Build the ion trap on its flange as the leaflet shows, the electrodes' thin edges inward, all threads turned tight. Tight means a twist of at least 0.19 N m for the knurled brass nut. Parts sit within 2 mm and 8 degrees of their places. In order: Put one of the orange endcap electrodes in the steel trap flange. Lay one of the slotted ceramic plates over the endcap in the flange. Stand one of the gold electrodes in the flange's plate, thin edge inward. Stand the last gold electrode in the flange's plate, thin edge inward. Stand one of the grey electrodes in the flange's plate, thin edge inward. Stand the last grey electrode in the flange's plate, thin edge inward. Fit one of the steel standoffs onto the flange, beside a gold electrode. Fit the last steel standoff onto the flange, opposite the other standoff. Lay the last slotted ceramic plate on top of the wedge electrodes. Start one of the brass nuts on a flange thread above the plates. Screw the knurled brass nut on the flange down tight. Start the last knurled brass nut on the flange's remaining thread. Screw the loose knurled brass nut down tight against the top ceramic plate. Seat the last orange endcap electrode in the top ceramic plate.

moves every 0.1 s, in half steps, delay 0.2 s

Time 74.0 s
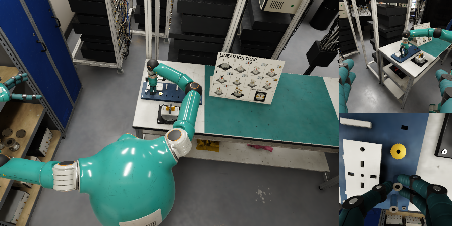C555 R488802498500600500509500400006t500488646i512511647m488512647e542739448 L358703417571534562566499425126t500575645i512426647m488426647e328748344

R500498500t500511495i500493497m500493497
R500484500t500509496
R501466497500502500500i500492497
R506448486500510500500
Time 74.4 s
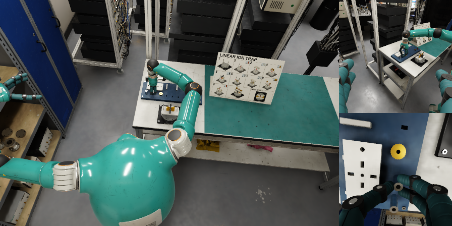C555 R488802498500600500509500400003t500490644i512511646m488511646e543739448 L358703417571534562566499425126t500575645i512426647m488426647e328748344

R516436469500520500500m500493498
R529432447500526500500
R537436427500530500500
R540444416500532500500
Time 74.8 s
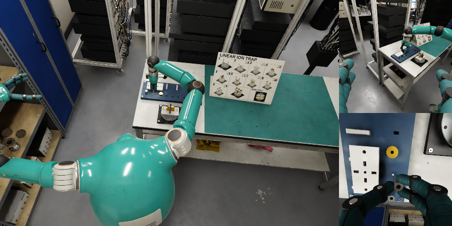C555 R489791495499600501501501400003t500491644i512511646m488510646e546734447 L358703417571534562566499425126t500575645i512426647m488426647e328748344

R543452413497534499500e569460460
R542462416497532499500
R538472420497528499500
R531484433498522501500
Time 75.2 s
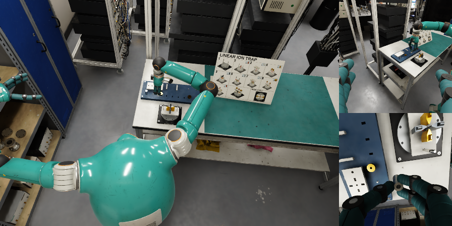C555 R498779478499600501477501403002t500491644i512511646m488509646e562725439 L358703417571534562566498425126t500575645i512426647m488426647e328748344

R525498447498518501500
R516510469497512499500
R505516488
R501514497
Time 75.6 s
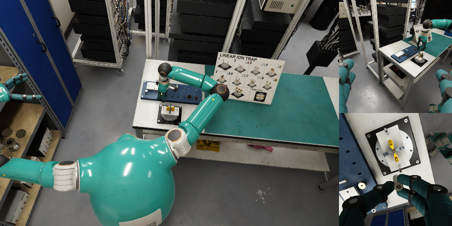C555 R504775463499600501460501408002t500491644i512511646m488509646e572721431 L358703416571534562566499425126t500575645i512426647m488426647e328748344

R500504500500500500500
hold
hold
R500504504491500505500
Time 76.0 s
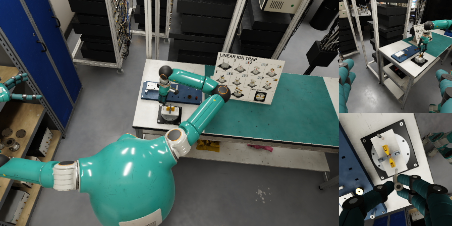C555 R505777461500600500458500409002t500491644i512511646m488509646e573721430 L358703417571534562566498425126t500575645i512426647m488426647e328748344

R498506505485500505500
R498506505488500504500
R499506503
R502508499
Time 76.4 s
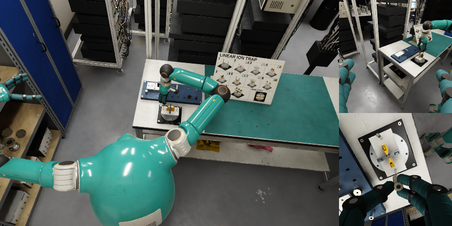C555 R505778462497600495458494409002t500491644i512511646m488509646e573722430 L358703417571534562566499425126t500575645i512426647m488426647e328748344

R501510497
R500512500
R498516501
R500524500t500508497i500491496m500495498
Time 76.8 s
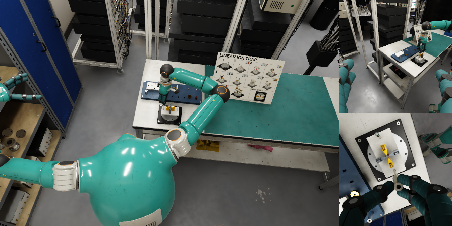C555 R505780462497600493458492409002t500491644i512511646m488509646e573723431 L358703417571534562566499425126t500575645i512426647m488426647e328748344

R500530500
R500534500
R500534500
R500530500
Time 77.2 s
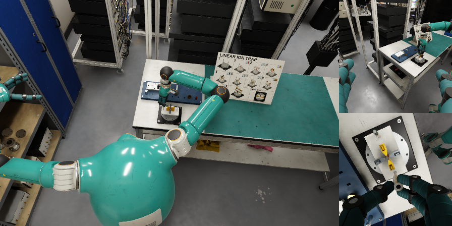C555 R505785462497600493458492409002t500491645i512510646m488509646e573725431 L358703417571534562566499425126t500575645i512426647m488426647e328748344

R500522500
R500514500
R497508499
R497506499
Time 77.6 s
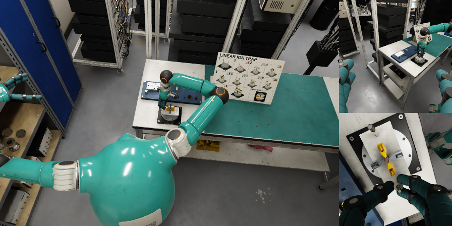C555 R505791462497600493458492409002t500491645i512510646m488509646e573727431 L358703417571534562566499425126t500575645i512426647m488426647e328748344

R500504500
hold
hold
Rt500506498i500494498m500496499
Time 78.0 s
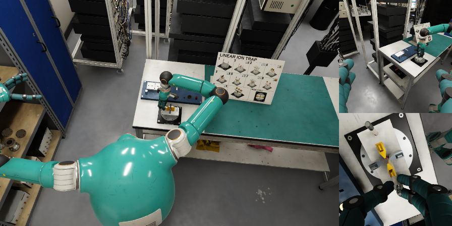C555 R505793462497600493458492409002t500491645i512510646m488509646e572728432 L358703417571534562566499425126t500575645i512426647m488426647e328748344

Rt500502499i500498499m500499499
Rt500499500i500501500m500501500
Rt500498500i500502500m500502500
Rt500497500i500503500m500503500
Rt500497500i500503500m500503500
Rm500503500
hold
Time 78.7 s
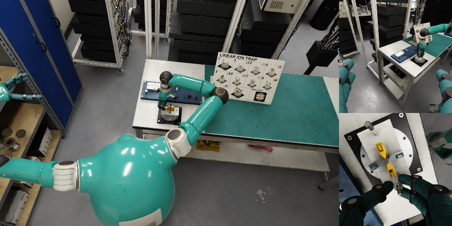C555 R505793462497600493458492409007t500488645i512513646m488511646e572728432 L358703417571534562566499425126t500575645i512426647m488426647e328748344

Rt500499500i500499500
Rt500498500i500500501m500501500
R500498500i500501500
R500486500t500498500i500501500m500501500
R498470501m500501501
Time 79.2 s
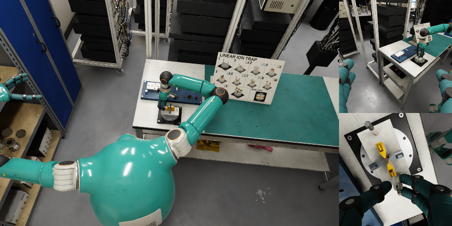C555 R505793462497600493458492409012t500485645i512515647m488514646e572728432 L358703417571534562566499425126t500575645i512426647m488426647e328748344

R495454507
R488446520502500499500
R468466543e461492529
R447492568504500498500
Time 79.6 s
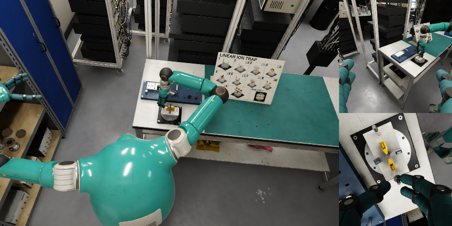C555 R504785463497600493458492409014t500484645i512515646m488515647e572726432 L358703417571534562566499425126t500575645i512426647m488426647e328748344

R439510578505500497500
R439520578506500499500
R441522577506500499500
R442524575506500499500
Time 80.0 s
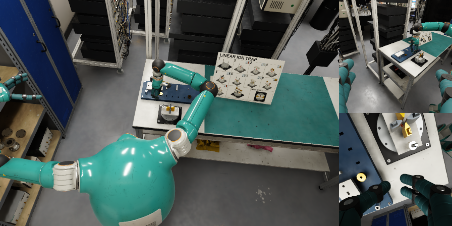C555 R493784478498600495458495409014t500484645i512515646m488515647e560727440 L358703417571534562566498425126t500575645i512426647m488426647e328748344

R449526567
R455528557504502500500
R466530544506502499500
R476528532
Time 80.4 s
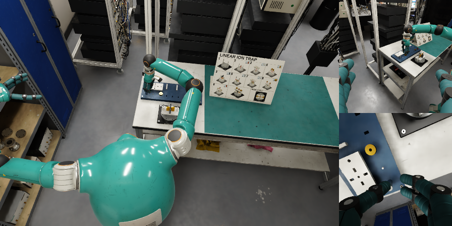C555 R481789493499600498458498409014t500484645i512515646m488515647e543732448 L358703417571534562566499425126t500575645i512426647m488426647e328748344

R487524518
R495520507
R498512501
hold
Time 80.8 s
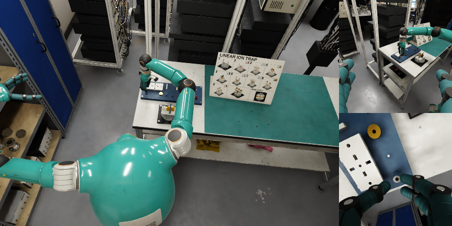C555 R477795499499600500458500409014t500484645i512515646m488515647e534735450 L358703417571534562566499425126t500575645i512426647m488426647e328748344

hold
hold
R500510500
R500520500
R502524499
